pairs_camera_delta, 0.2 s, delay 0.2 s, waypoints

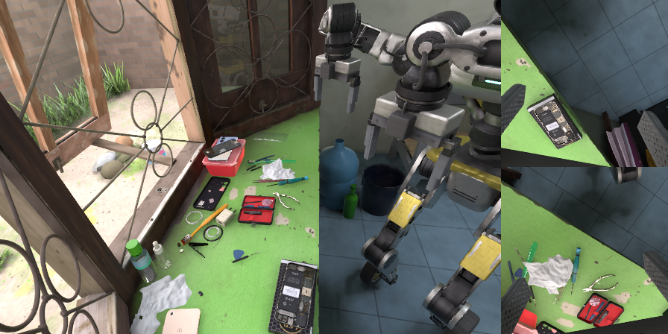R 237 -186 736, 10 80 59, 54 46 -71, 110. L 268 -2 466, 10 80 59, 54 46 -71, 110. Camera 586, -10 -80 -59

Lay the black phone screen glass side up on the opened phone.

R: position x=-8 y=+0 z=-1 rotation rx=-0.9 ry=+3.1 rz=+2.1
